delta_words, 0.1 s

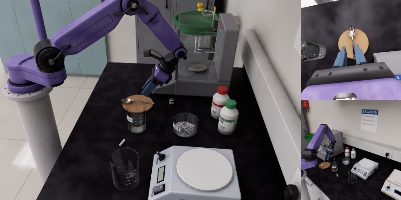R -22 611 983, -57 82 3, 5 0 100, 28. Camera 686, 0 56 83, 100 1 0

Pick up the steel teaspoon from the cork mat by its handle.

R left 2 down 14 away 2 cw 2
